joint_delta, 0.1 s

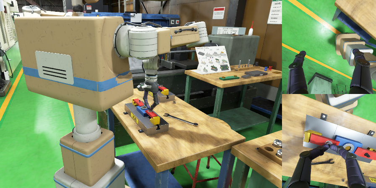R joints 96 24 -110 129 -73 -8 123, 270 -184 101, 1 0 -100, 35 94 0, 2, tips 0 -9 143, 0 10 144. L joints 128 60 -122 117 -83 16 -127, 324 400 221, 0 0 -100, 0 -100 0, 126, tips 0 75 146, 0 -74 147. Torso joints 589. Base. Camera -553 -601 520, 81 47 -35, 50 -86 1

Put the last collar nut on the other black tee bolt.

R480498488490507478505498t500521488i500466479 L501500500500499501500500 T499 B500500500
